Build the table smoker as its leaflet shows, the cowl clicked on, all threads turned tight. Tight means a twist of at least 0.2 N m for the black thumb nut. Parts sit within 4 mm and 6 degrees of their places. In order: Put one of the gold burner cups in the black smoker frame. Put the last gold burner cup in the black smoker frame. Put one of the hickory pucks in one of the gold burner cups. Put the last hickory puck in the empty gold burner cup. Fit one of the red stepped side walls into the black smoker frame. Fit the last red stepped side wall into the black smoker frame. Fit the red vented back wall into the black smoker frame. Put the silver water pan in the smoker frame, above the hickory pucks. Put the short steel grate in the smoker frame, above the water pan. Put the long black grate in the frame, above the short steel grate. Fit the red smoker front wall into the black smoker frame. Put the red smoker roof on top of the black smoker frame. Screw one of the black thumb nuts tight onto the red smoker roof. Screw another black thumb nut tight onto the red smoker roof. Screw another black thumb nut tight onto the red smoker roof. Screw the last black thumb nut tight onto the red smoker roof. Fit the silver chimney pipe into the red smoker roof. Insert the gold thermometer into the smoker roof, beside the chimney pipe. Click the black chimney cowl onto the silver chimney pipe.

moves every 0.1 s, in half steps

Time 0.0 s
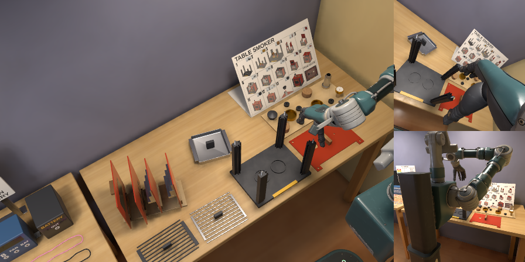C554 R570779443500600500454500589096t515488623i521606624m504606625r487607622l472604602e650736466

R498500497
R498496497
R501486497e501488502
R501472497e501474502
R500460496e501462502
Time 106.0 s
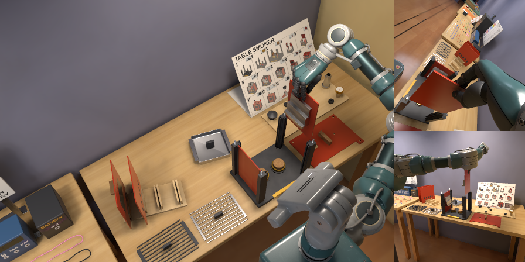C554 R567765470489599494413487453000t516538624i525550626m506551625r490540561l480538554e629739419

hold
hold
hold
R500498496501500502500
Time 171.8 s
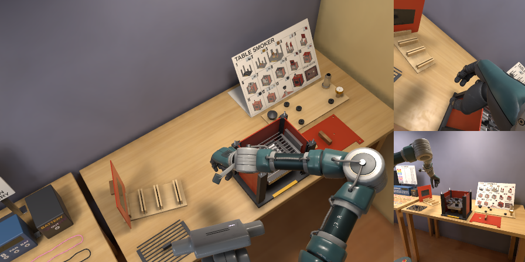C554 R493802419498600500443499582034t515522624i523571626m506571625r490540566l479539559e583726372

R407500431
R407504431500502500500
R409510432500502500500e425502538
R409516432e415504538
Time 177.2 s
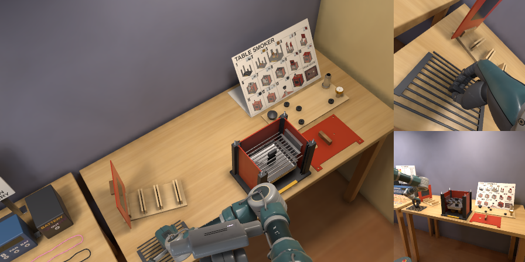C554 R439865382500600500445500584006t516536624i524557625m507557625r490540565l478539558e527785382

Rt505538479i496481491m498481489r500500497
Ri498480491r500500497l501501498
Rt505537480r500500497l501501498
Ri502479491r500500497l500500498
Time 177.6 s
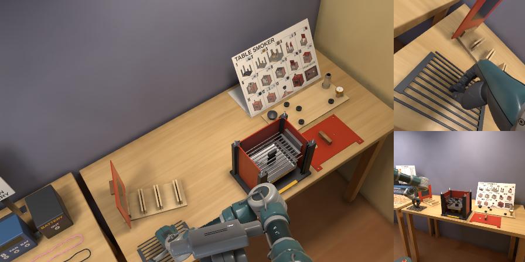C554 R439865382500600500445500584005t515536624i516557624m505556625r490540561l479540555e527785382

Rr500500497l500500498
Rl501498500
Ri498478490
hold
Ri496478489m499482490
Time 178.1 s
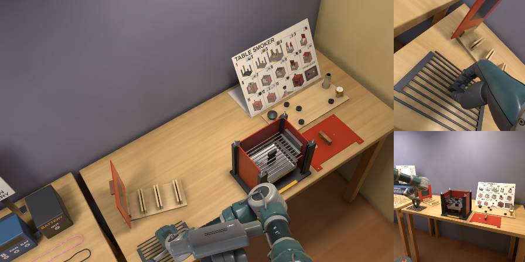C554 R439865382500600500446500584005t517536624i522557625m506556625r491540559l480538554e527785382

Ri497478489
hold
hold
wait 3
R499478498
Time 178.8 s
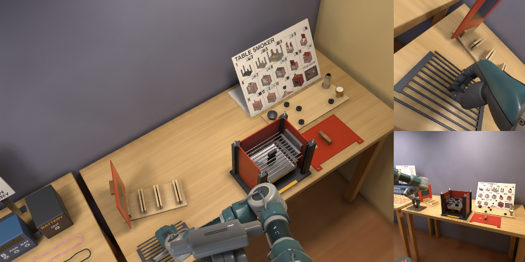C554 R439865382500600500446500584005t517536624i523556625m506556625r491540559l480538554e527785382

R499456498
R500428500e506458517
R502410499e508448521
R504392502500502500500e512438523
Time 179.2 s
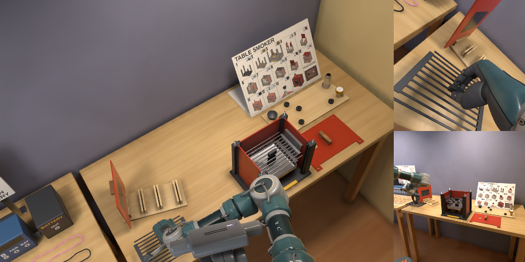C554 R439849382500600500446500584005t517536624i523556625m506556625r491540559l480538554e529778385

R508388502e514434522
R514384508e522430519
R520386513e530428517
R530390521e541432512
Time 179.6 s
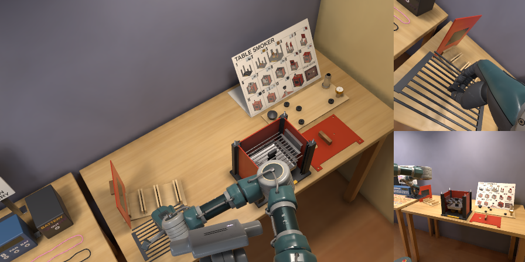C554 R443826384500600500446500584005t517536624i523556625m506556625r491540559l480538554e533764389

R540398526e555434508
R553406535e568434502
R562414541e578442496
R571426548
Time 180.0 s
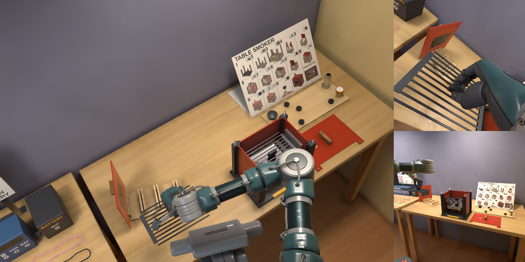C554 R454807392500600500446500584005t517536624i523556625m506556625r491540559l480538554e547751389

R577438553
R582452559e594468473
R585462562e597472467
R587474563502502499500e592484463
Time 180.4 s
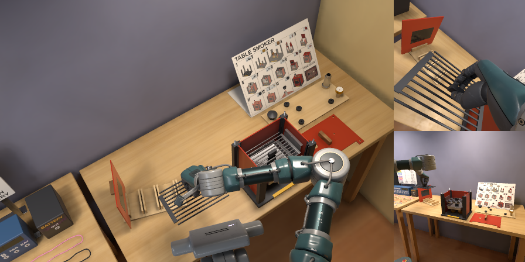C554 R470798403500600500446500584005t517536624i523556625m506556625r491540559l480538554e566744384

R590484564e586498460
R591490565e577502458
R590494564500500500500e575500454
R590496564e566506455
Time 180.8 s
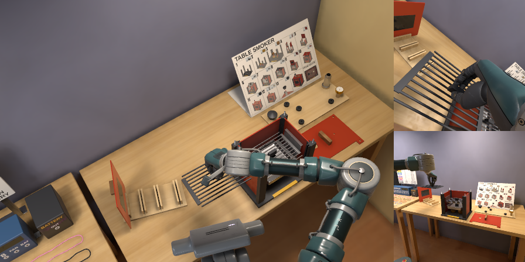C554 R492796419499600500447500585005t517536624i523556625m506556625r491540559l480538554e583743375

R590496564e554504458
R591498565e547504463
R591498565e541504464
R588496565503502501500e535506469
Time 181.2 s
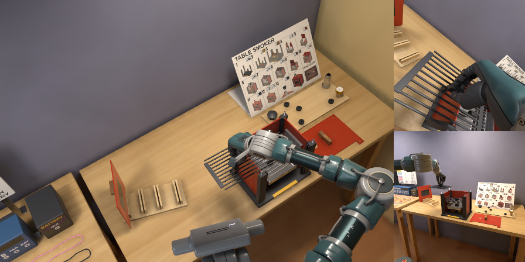C554 R512797432500600500447500585005t517536624i523556625m506556625r491540559l480538554e593744367

R590502564e528510473
R591496565
R590502564
R587500563
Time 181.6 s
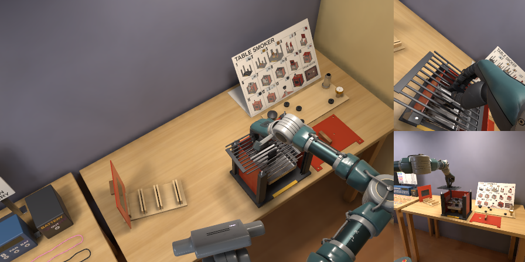C554 R532797446499600500447499585005t517536624i523556625m506556625r491540559l480538554e597746363

R585506560
R567520545
R542536528e496514505
R517536513
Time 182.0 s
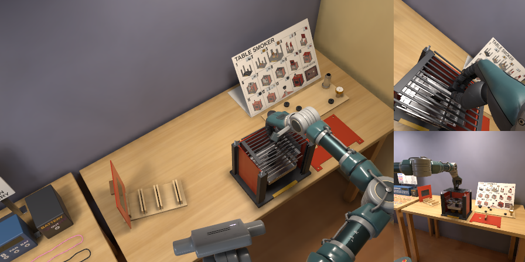C554 R545803455499600500447499585005t517536624i523556625m506556625r491540559l480538554e597749363

R504526502
R498514497
hold
hold
hold
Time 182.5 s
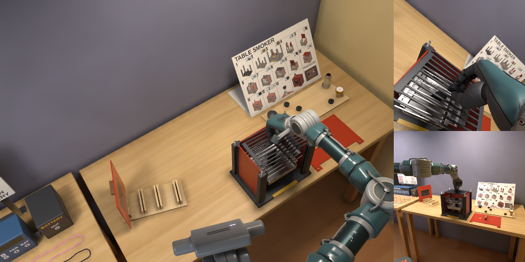C554 R545806455499600501447499585005t517536624i523556625m506556625r491540559l480538554e597751363

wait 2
R495496496
hold
R495494496
hold
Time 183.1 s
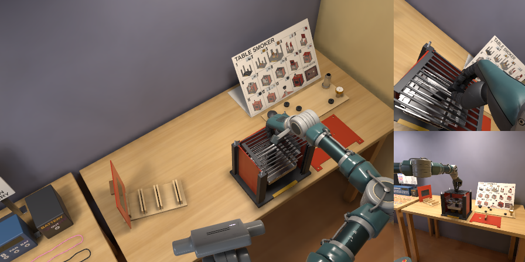C554 R544806455499600501447499585005t517536624i523556625m506556625r491540559l480538554e597751363

R496496498
hold
R497502499500496500500
R496506500502492499500
R496506500
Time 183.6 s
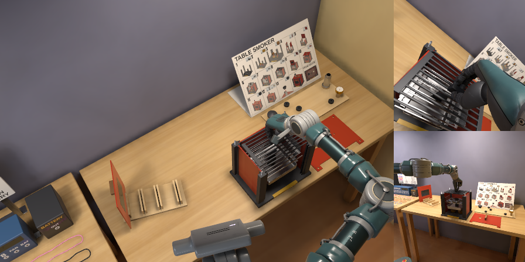C554 R544807456499600501445499584005t517536624i523556625m506556625r491540559l480538554e597751364

hold
hold
hold
R498498497
R499502498500498500500
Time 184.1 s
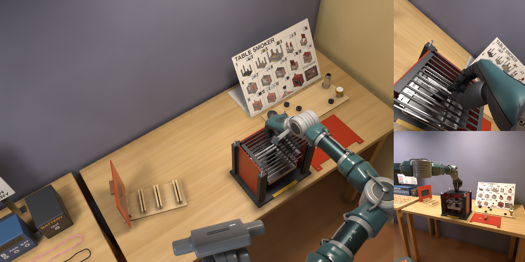C554 R544807456500600501444499583005t517536624i523556625m506556625r491540559l480538554e597752364

R499506498
R498510497
R497524495
R498536497
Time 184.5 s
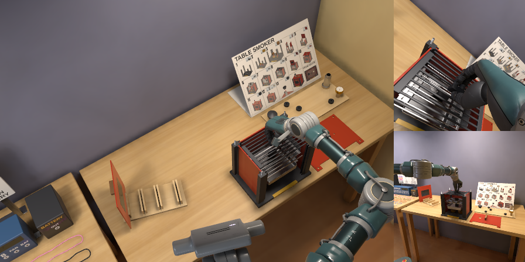C554 R544810456500600501444499583005t517536624i523556625m506556625r491540559l480538554e597753364

R496542498
R496536498
R498528497
R499516498
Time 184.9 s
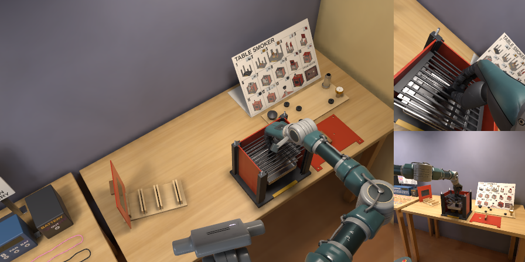C554 R544819456500600501444499583005t517536624i523556625m506556625r491540559l480538554e596757364

R498506497
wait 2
Rt501520492i498489495m500491495l499500500
Rt500499500i500499500m500499500l500500501
R498500497i500501500m500501500l501500500
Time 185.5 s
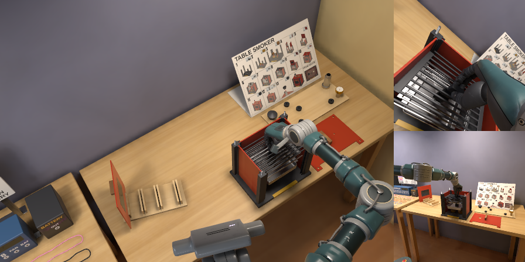C554 R544819456500600501444499583007t517535624i523557625m506556625r491540558l479538554e596757364

R498498497t500499500i500502500m499501500l501500500
Rt500499500i500502500m500502500
R499496498t500498500i500502500m500503500
R499494498t499492500i500508500m500509500r500500502l500500501
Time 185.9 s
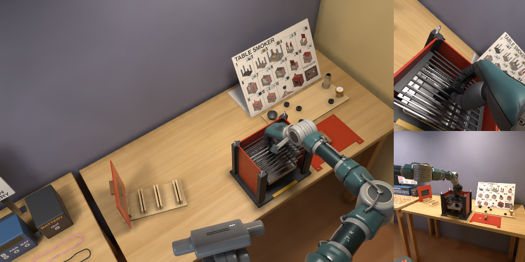C554 R544819456500600501444499583013t517532624i523560625m506560625r491540558l479538554e596757364

R498490497t499491500i500510500m500511500r500500504l500500502
R498478497t499493500i500508500m500508500r500499504l500501504
R494460499t499497500e499482503
R484440505r500500502l500501503e491472513
